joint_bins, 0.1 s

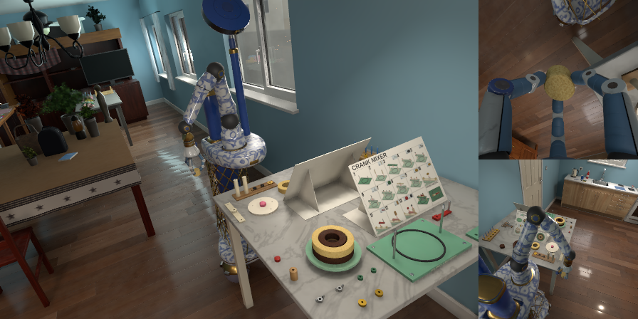R joints 23 20 -51 133 26 37 -118, 178 -303 146, 0 0 -100, 91 42 0, 40, tips 0 -27 146, 24 14 146, -26 14 146. Torso joints 584. Base. Camera 1725 -686 876, -84 35 -41, 45 88 -16

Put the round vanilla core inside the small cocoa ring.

128 129 128 128 128 128 128 45 128 128 128 128 128 128 128 128 128 128 126 122 131
